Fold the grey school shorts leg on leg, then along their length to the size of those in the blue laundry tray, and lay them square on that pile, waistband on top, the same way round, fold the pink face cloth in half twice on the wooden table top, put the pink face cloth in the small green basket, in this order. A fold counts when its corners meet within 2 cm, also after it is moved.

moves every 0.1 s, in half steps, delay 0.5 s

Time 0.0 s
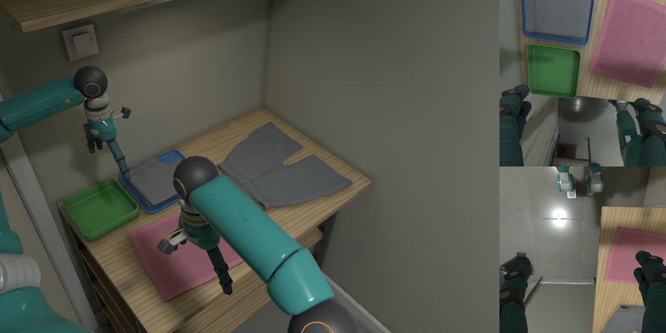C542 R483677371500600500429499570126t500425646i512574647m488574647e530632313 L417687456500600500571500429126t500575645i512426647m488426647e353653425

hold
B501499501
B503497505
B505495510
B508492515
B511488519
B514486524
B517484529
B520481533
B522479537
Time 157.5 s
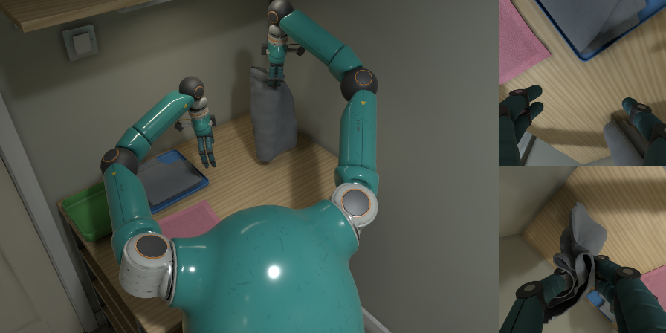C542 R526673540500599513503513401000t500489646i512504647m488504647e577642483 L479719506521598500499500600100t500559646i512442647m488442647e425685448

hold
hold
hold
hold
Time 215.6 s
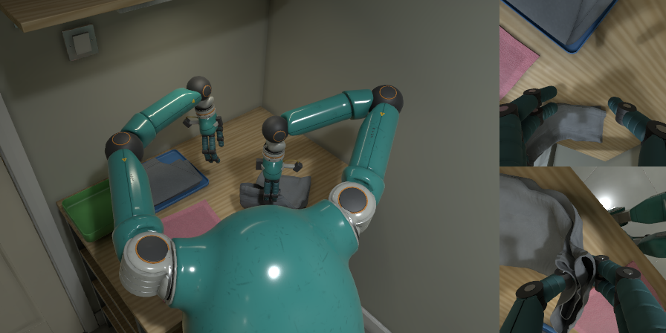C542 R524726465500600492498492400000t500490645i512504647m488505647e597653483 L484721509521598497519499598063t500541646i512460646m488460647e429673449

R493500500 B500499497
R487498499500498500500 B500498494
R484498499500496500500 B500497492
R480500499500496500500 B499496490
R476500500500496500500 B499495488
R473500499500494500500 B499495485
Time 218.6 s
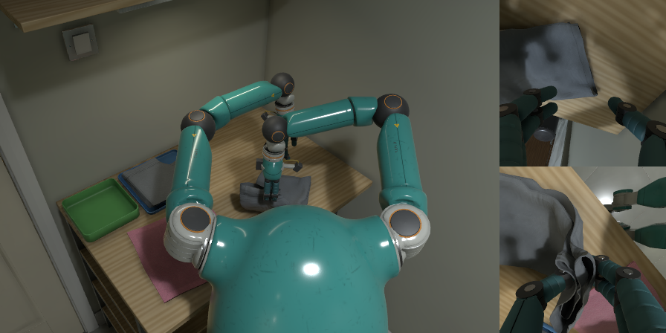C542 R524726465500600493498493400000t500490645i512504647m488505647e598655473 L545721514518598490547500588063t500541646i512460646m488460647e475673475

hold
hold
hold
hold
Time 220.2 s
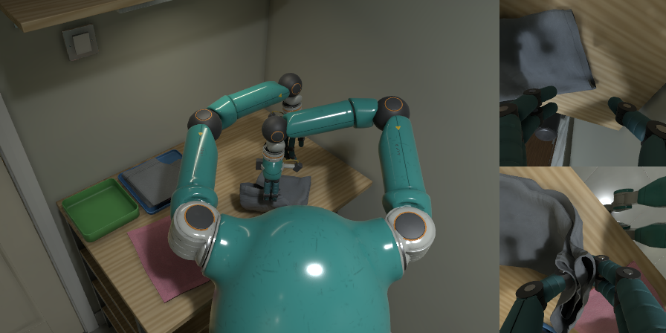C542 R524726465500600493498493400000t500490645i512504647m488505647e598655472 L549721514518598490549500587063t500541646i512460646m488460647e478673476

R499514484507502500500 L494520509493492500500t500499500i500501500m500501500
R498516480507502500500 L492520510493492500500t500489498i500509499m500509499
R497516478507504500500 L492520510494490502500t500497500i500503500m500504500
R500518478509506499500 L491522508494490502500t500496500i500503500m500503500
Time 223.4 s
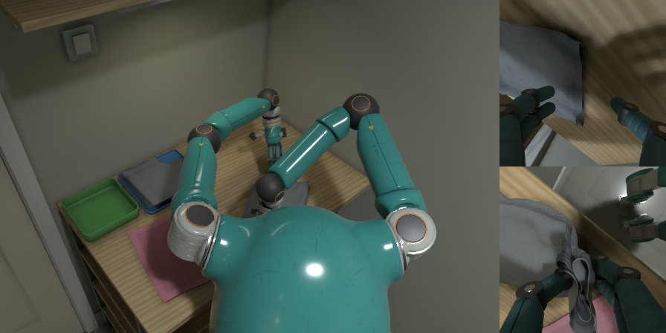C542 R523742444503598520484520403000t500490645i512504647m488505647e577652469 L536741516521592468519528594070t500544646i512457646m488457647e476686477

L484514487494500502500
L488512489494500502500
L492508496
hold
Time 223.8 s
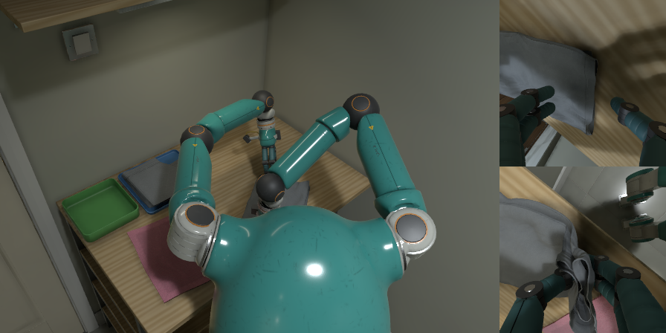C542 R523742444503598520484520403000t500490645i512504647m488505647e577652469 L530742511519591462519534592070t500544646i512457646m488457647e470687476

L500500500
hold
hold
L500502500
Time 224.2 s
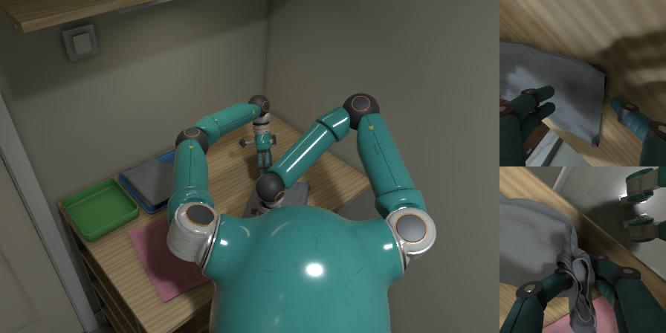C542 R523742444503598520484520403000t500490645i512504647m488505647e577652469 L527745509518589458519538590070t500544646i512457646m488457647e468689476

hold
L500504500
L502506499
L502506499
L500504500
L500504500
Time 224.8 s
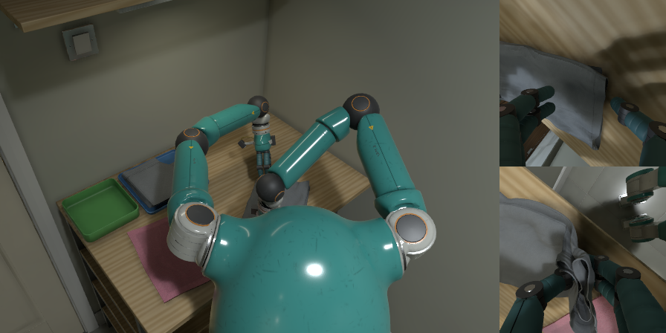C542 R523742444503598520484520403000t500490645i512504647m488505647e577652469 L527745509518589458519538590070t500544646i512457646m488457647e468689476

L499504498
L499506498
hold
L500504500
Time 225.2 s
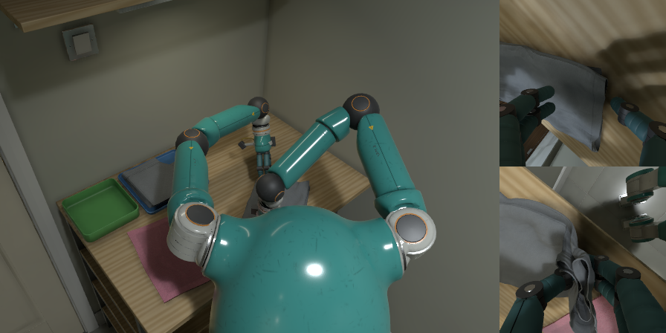C542 R523742444503598520484520403000t500490645i512504647m488505647e577652469 L527746509518589458519538590070t500544646i512457646m488457647e468690476

L502504499
L502506499
L500500500
hold
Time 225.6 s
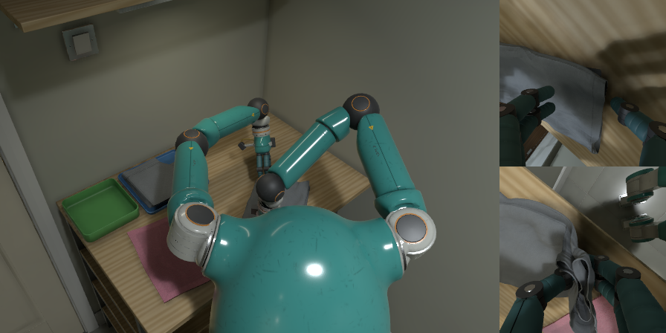C542 R523742444503598520484520403000t500490645i512504647m488505647e577652469 L527747509518589458519538590070t500544646i512457646m488457647e468690476

hold
hold
hold
hold
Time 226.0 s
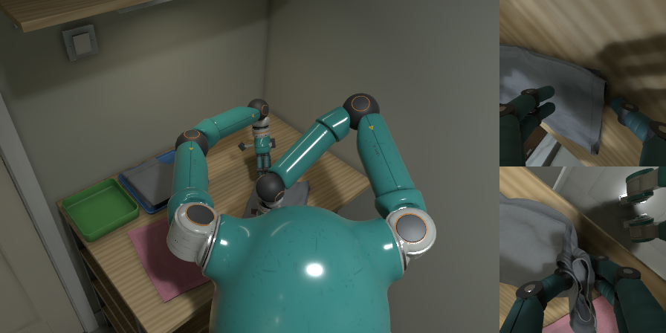C542 R523742444503598520484520403000t500490645i512504647m488505647e577652469 L527748509518589458519538590070t500544646i512457646m488457647e468691476

L508498497
L517498496
L523498494
L524498493
L523500491
L521500488
L515502487
L510500486
L504500485
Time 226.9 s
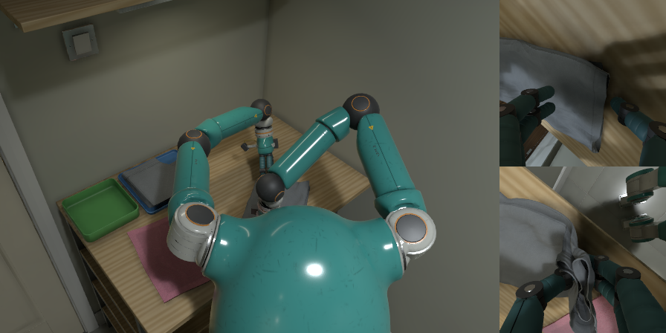C542 R523742444503598520484520403000t500490645i512504647m488505647e577652469 L531748508518589458519539590070t500544646i512457646m488457647e471691476

L500500486
L498500487
L499498488
L502496492
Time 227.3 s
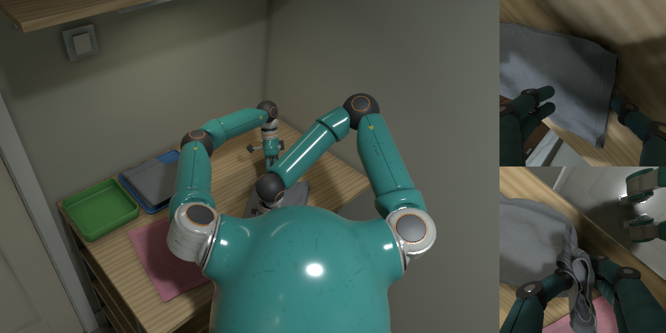C542 R523742444503598520484520403000t500490645i512504647m488505647e577652469 L535748505518589458519538590070t500544646i512457646m488457647e471691476

L501494494
L500490493
L499488491
L499488491
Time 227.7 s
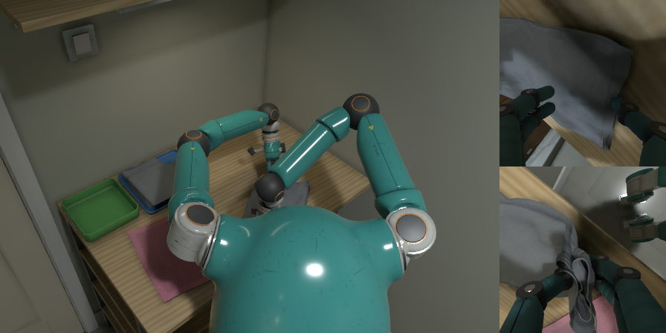C542 R523742444503598520484520403000t500490645i512504647m488505647e577652469 L535748502518589458519538590070t500544646i512457646m488457647e469691476

L499490491
L498494490
L499498488
L499502491
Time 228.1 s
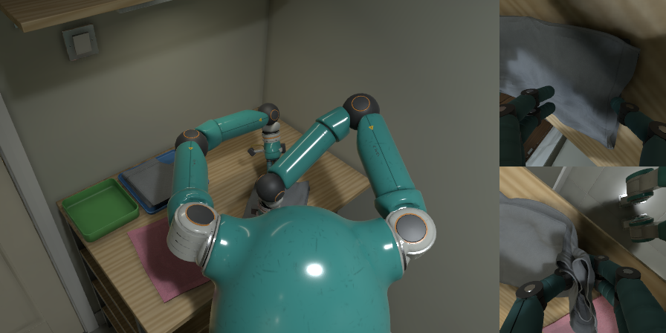C542 R523742444503598520484520403000t500490645i512504647m488505647e577652469 L535746500518589458519538590070t500544646i512457646m488457647e467690476

L500504493
hold
hold
hold
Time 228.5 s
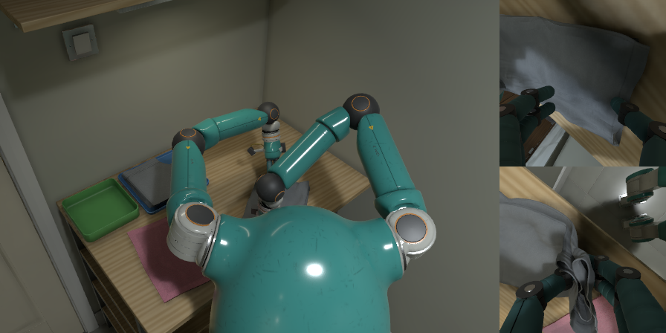C542 R523742444503598520484520403000t500490645i512504647m488505647e577652469 L535744498518589458519538590070t500544646i512457646m488457647e465689476

L502498503503500501500t500492500i500509500m500508500
L506496508505500504500t500488500i500512500m500512500
L508494512506500505500t500488500i500512500m500512500
L509496516508500504500t500488500i500512500m500512500
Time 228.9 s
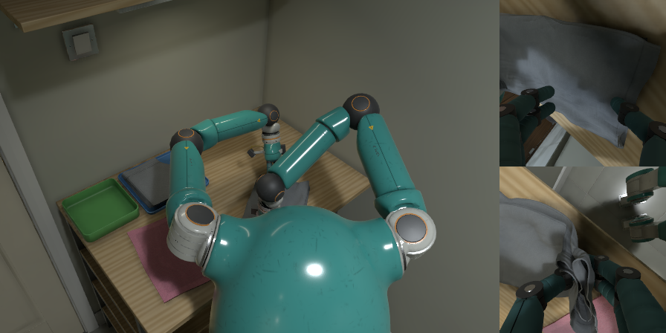C542 R523742444503598520484520403000t500490645i512504647m488505647e577652469 L535745497518589458519538590070t500544646i512457646m488457647e465689475

L510496518509502506500t500498500i500502500m500502500
L511496516509502506500t500489497i500508498m500508498
L511496516510500508500t500495500i500505500m500505500
L511498516512500506500i500504500
L510502518512500506500t500499500m500501500
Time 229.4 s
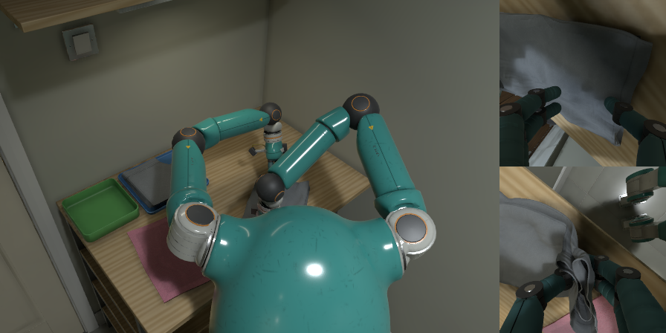C542 R523742444503598520484520403000t500490645i512504647m488505647e577652469 L536744499515591462518536592048t500533646i512468647m488468647e467688476

L510506518510500508500t500488496i500509498m500509497
L513508518510500508500t500500501i500501500m500501500
L511510516510500508500t500502501i500500501
L510512515510500508500t500506502
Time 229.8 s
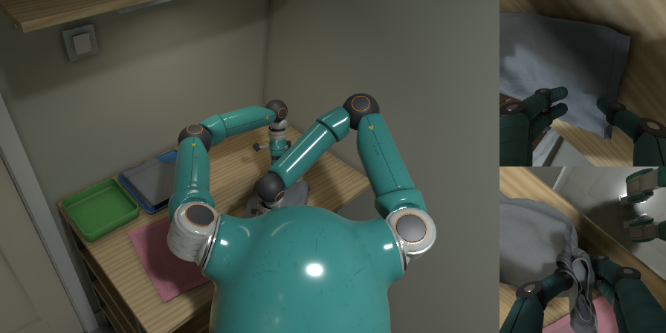C542 R523742444503598520484520403000t500490645i512504647m488505647e577652469 L538743503511594468517530594032t500524645i512476646m488475646e472685476

L509512513511500505500
L508514512511500505500
L507514510509500506500
L507510510506500505500
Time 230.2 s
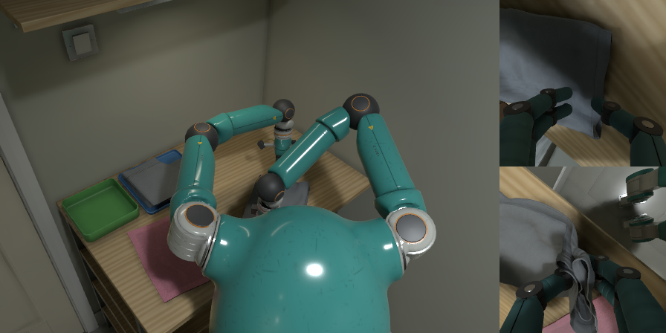C542 R523742444503598520484520403000t500490645i512504647m488505647e577652469 L540745507505597476516523596023t500520644i512480646m488480645e477684477

L506508508505500504500
hold
hold
hold
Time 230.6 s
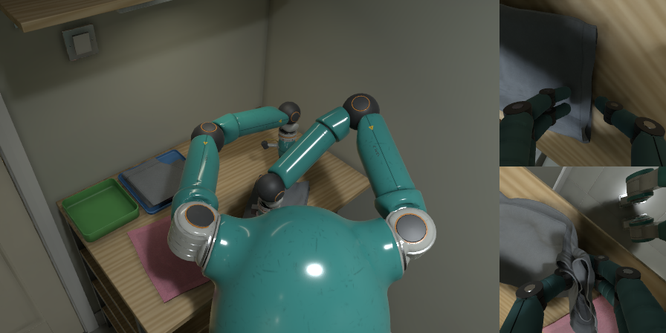C542 R523742444503598520484520403000t500490645i512504647m488505647e577652469 L542748510501599483515517597029t500524645i512477647m488477646e481684477

L500502500
L500504500
L500506500
L498506501
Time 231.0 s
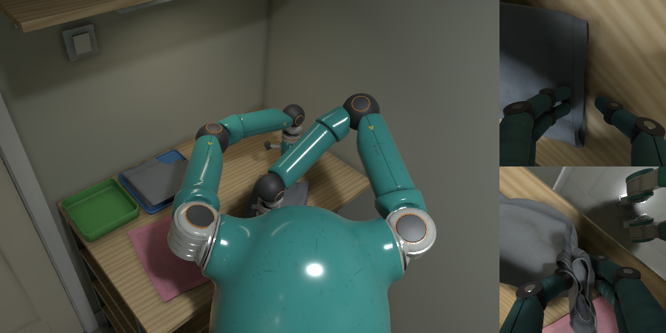C542 R523742444503598520484520403000t500490645i512504647m488505647e577652469 L543749511498599486515514598029t500524645i512477647m488477646e482684477

L499506503
L501506502
L502506499
L500506500
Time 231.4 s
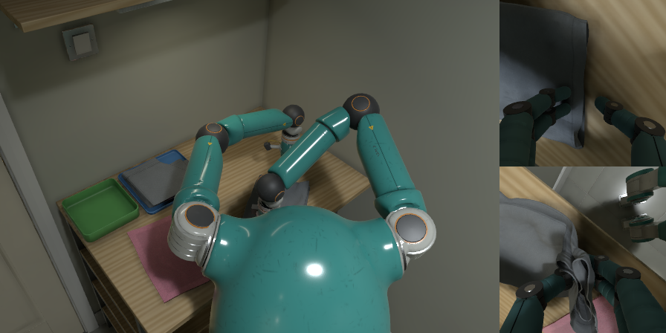C542 R523742444503598520484520403000t500490645i512504647m488505647e577652469 L543750511498599486515514598029t500524645i512477647m488477646e482685477

L500506500
L500506500
L500500500
hold
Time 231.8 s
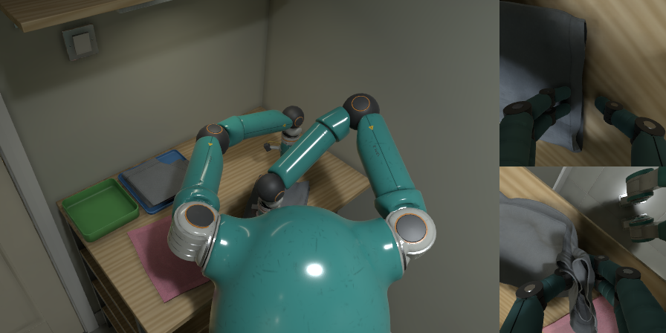C542 R523742444503598520484520403000t500490645i512504647m488505647e577652469 L543751512498599486514514598029t500524645i512477647m488477646e483686477

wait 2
Lt500501500
hold
Lt500498500i500503500m500502500
L499500496t500496500i500506500m500505500
L500500493
L500500493t500496500i500506500m500505500
L500500493t500496500i500506499m500505500
L498500494t500496500i500506499m500505500
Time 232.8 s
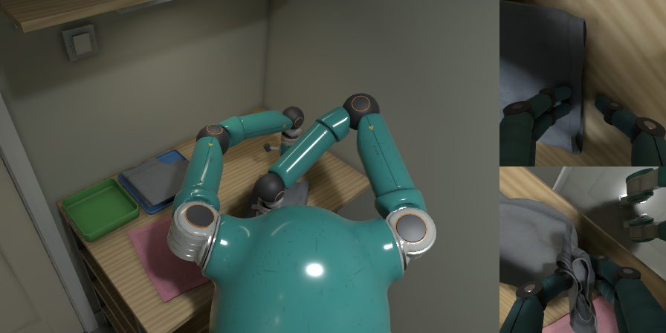C542 R523742444503598520484520403000t500490645i512504647m488505647e577652469 L543752512498599486515514598029t500524645i512478647m488477646e483686477

L498500494t500496500i500506500m500505500
L498500494t500496500m500505500
L500500493t500496500i500505500m500505500
L501502494t500496500i500505500m500505500
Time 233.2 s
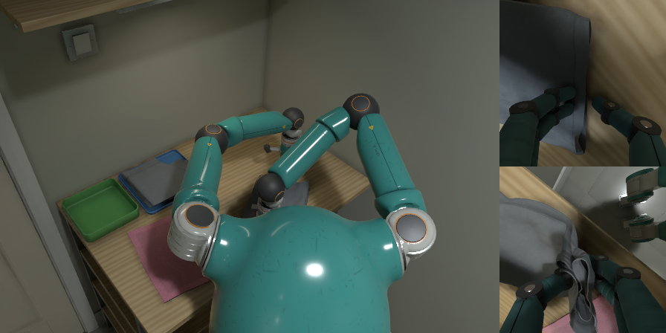C542 R523742444503598520484520403000t500490645i512504647m488505647e577652469 L543752510498599486515514598018t500519645i512484647m488483646e482686477

L499504496t500496500i500505500m500505500
L499506498t500496500i500505500m500505500
Lt500495500i500506500m500505500
Lt500495500i500506500m500506500
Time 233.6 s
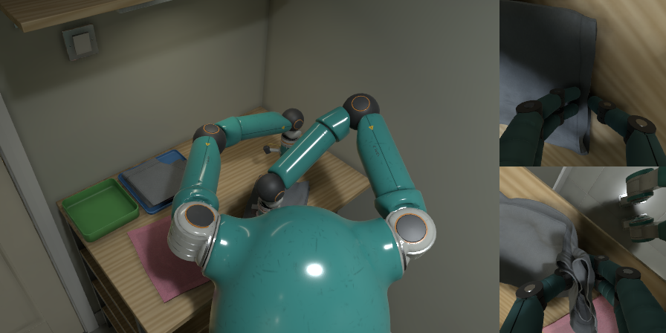C542 R523742444503598520484520403000t500490645i512504647m488505647e577652469 L542751509498599486515514598007t500514645i512490647m488489647e480685477

L500506500t500494499i500506499m500507499
L500506500t500493499i500502499m500507499
L500506500t500493497i500507497m500506497
L500504500t500487494i500512495m500510495
Lt500482490i500517492m500514492
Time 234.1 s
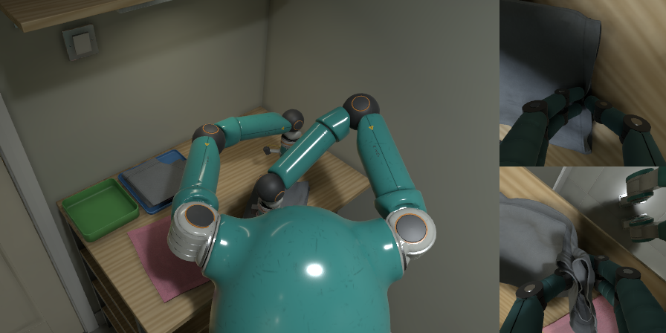C542 R523742444503598520484520403000t500490645i512504647m488505647e577652469 L542751508499599486514514598000t500510646i512494648m488493647e480685477

Lm500512494
Lt500485492i500515493
hold
hold
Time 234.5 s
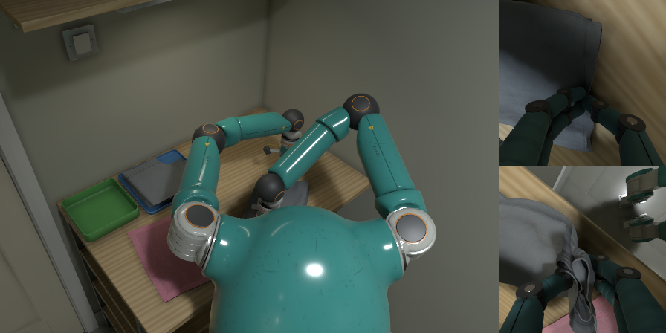C542 R523743444503598520484520403000t500490645i512504647m488505647e577652469 L542751508498599486514514598000t500507646i512496647m488498646e480685477

hold
L500496500
L500492500
L499488498
L499484498
L499482496
L500482493
L499484491
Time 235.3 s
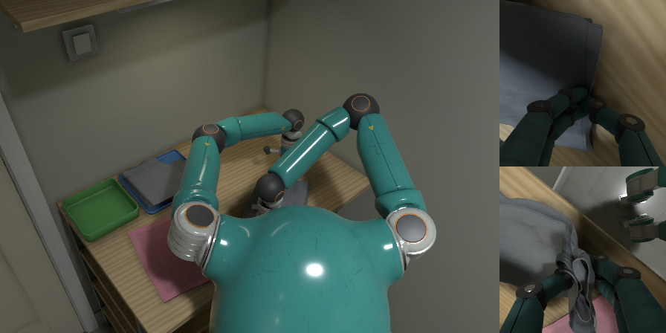C542 R523742444503598520484520403000t500490645i512504647m488505647e577652469 L542751508498599486514514598000t500505645i512498647m488501645e480685477

L499490491
L498496490
L498502490
L499510491
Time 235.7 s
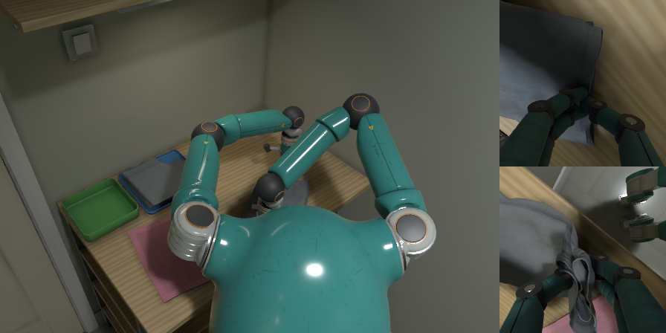C542 R523742444503598520484520403000t500490645i512504647m488505647e577652469 L542747507498599486515514598000t500505645i512498647m488501645e479683477

L500514493
hold
hold
hold
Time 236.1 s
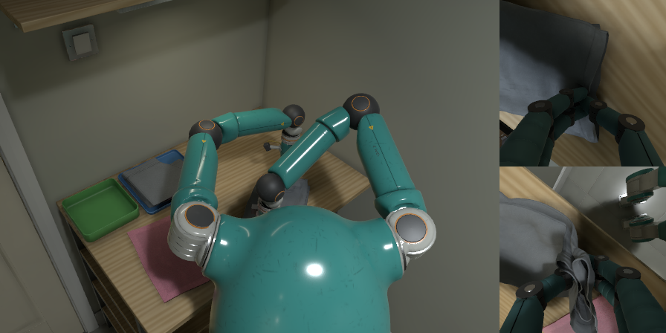C542 R523742444503598520484520403000t500490645i512504647m488505647e577652469 L542746505498599486515514598000t500505645i512498647m488501645e477682477

hold
L501502504
L501504509
L501506512
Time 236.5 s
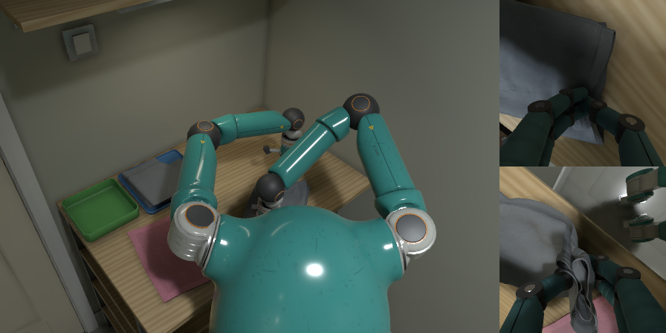C542 R523742444503598520484520403000t500490645i512504647m488505647e577652469 L542747504498599486515514598000t500505645i512498647m488501645e477683477

L501510512
L501512512
L502512510
L503508508
L502504506
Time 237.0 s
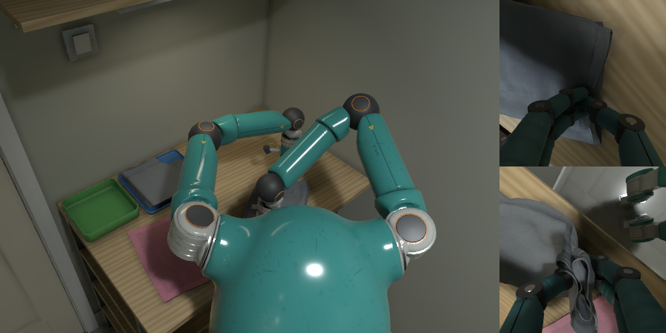C542 R523742444503598520484520403000t500490645i512504647m488505647e577652469 L542748506498599486515514598000t500505645i512498647m488501645e478684477

hold
hold
hold
L499500503t500489494i500511494m500506497
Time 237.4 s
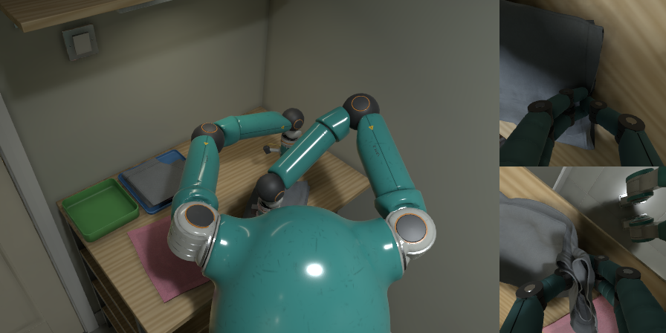C542 R523742444503598520484520403000t500490645i512504647m488505647e577652469 L542751508498599486515514598000t500505645i512498647m488501645e480685477

L501498504t500501498i500498498m500494500
L502498506t500514501i500484500m500487501
L502496506t500517501i500483500m500482501
L501494504t500520502i500479501
L501490504t500510500i500488500m500486501
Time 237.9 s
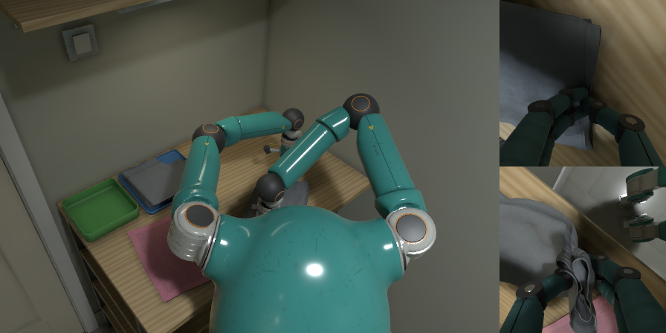C542 R523742444503598520484520403000t500490645i512504647m488505647e577652469 L542751508498599486515514598000t500505645i512498647m488501645e480685477

L502488503t500504500i500494500m500491501
L508488502i500499500
L513488498
L518486495
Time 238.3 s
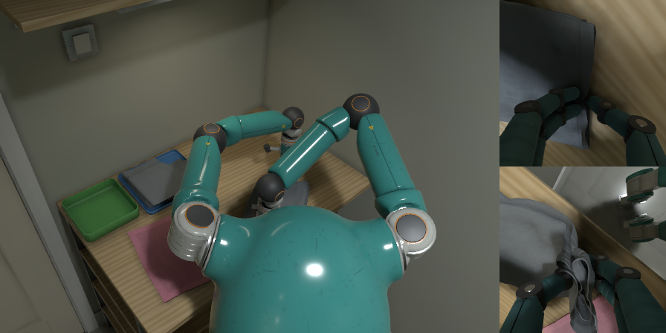C542 R523742444503598520484520403000t500490645i512504647m488505647e577652469 L543750510498599486515514598019t500520645i512483647m488486646e481685477

L523488494
L529492492
L533496492
L535498490
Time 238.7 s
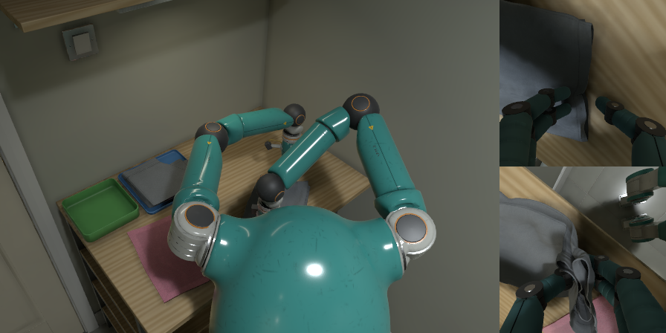C542 R523742444503598520484520403000t500490645i512504647m488505647e577652469 L544747510498599486515514598030t500525645i512477647m488478646e482684477

L533500492
L531500493
L525502495
L518502495
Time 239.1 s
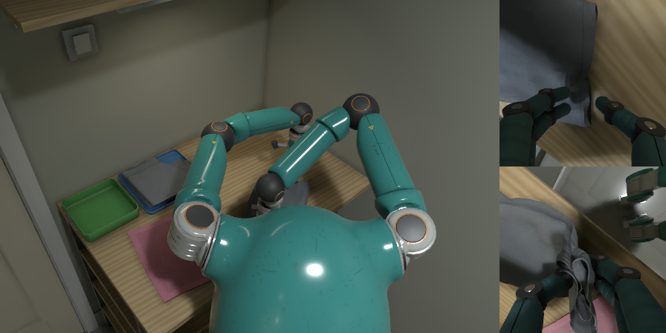C542 R523742444503598520484520403000t500490645i512504647m488505647e577652469 L550745508498599486515514598031t500525645i512477647m488477647e488683476

L509502499
L504500499
hold
hold
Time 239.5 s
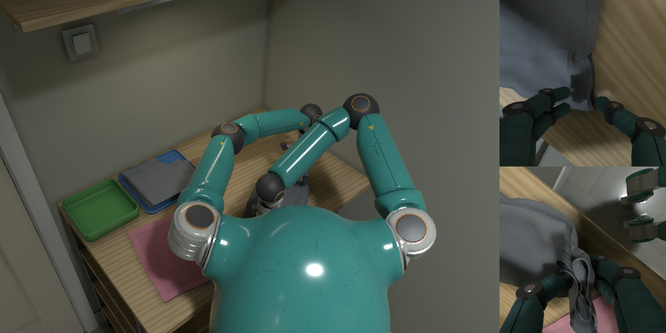C542 R523742444503598520484520403000t500490645i512504647m488505647e577652469 L557745507498599486515514598031t500525645i512477647m488477647e494683475

L501502504498500497500
L501502509495500496500
L504502509491500494500
L505504511490498492500
L505508511490498492500
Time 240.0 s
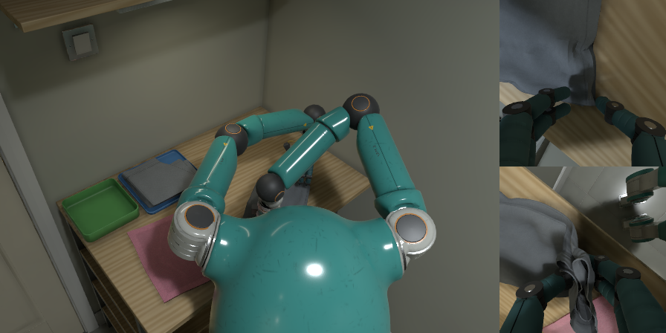C542 R523742444503598520484520403000t500490645i512504647m488505647e577652469 L558746506498599486515514598031t500525645i512477647m488477647e496683475

L505508511490500492500
L506510508490500492500
L505512507490498492500
L503512505491498494500
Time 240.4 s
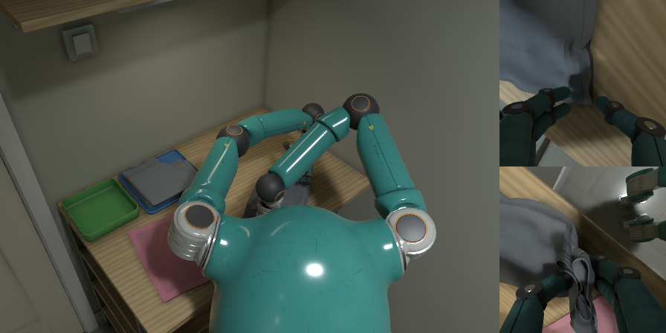C542 R523742444503598520484520403000t500490645i512504647m488505647e577652469 L559746508502598481515518597031t500525645i512477647m488477647e498685474

L502508503494500495500
L501504502
hold
hold
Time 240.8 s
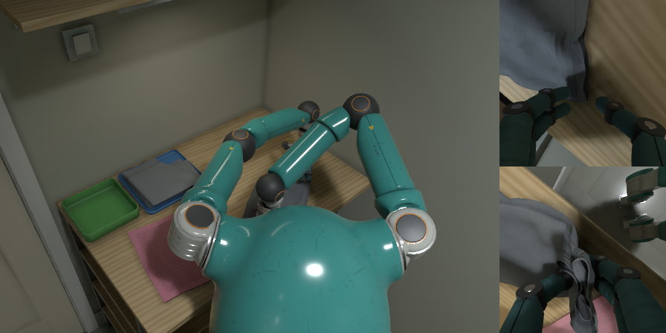C542 R523742444503598520484520403000t500490645i512504647m488505647e577652469 L560747510507596475516524596031t500525645i512477647m488477647e502687473

hold
L500502500
L500504500
L500506500
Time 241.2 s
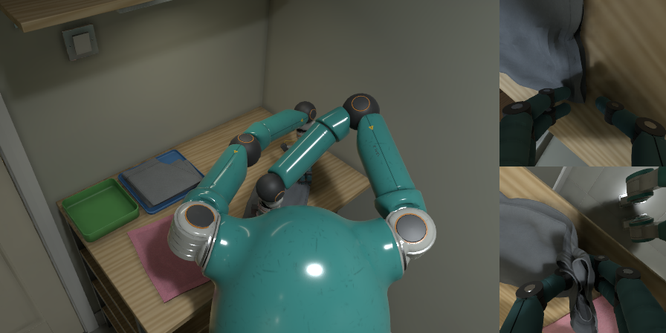C542 R523742444503598520484520403000t500490645i512504647m488505647e577652469 L561749510511595470516528595031t500525645i512477647m488477647e505689472

L500506500
L500506500
L500506500
L502506499
L500500500
